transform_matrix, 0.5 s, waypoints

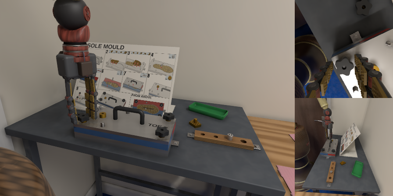R 457 34 78, 1 0 -100, 88 -47 1, 44. Camera 17 -252 320, 92 19 -35, 21 -98 3
matrix: 0.466 0.885 0.005 0.457 0.885 -0.466 -0.002 0.034 0.000 0.006 -1.000 0.078; gripper: 0.044

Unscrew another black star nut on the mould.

matrix: 0.835 0.551 0.007 0.457 0.551 -0.835 0.001 0.035 0.006 0.002 -1.000 0.078; gripper: 0.023
